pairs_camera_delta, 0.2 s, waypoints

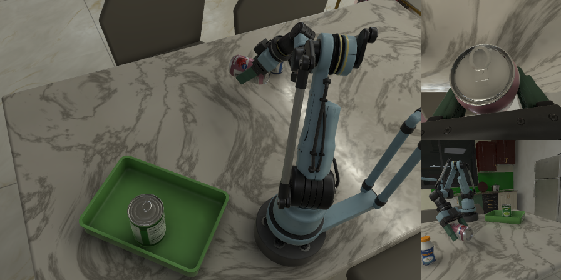R 110 -203 1119, -57 29 77, -48 65 -60, 69. Camera 829, 4 -61 -79

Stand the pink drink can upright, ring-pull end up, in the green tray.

position x=+2 y=-13 z=-20 rotation rx=-2.7 ry=+2.1 rz=+0.7 grip=-9
